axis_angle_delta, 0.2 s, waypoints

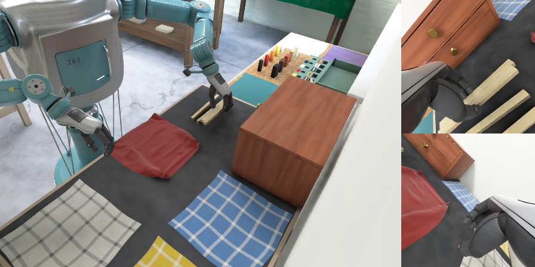R 534 -182 102, 25 8 -96, 91 33 26, 36, tips 15 21 125, 21 73 125, 4 72 126. L 590 281 45, 0 0 -100, -99 -12 0, 23, tips 15 -27 124, 22 -65 125, 4 -65 126. Base. Camera 1104 -426 687, -48 57 -67, 73 68 6

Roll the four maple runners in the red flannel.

right position: 0.0 0.0 0.0; gripper: 3.6; thumb: 0.0 0.0 0.0; index: 0.0 0.1 0.0; middle: 0.0 0.0 0.0
left position: -0.9 -4.2 0.9; rotation: 0.57 0.82 0.00 0.1; gripper: 0.8; thumb: 0.1 -1.6 -0.4; index: 0.0 0.9 -0.3; middle: 0.0 0.7 -0.3
base: 0.0 0.0 0.0
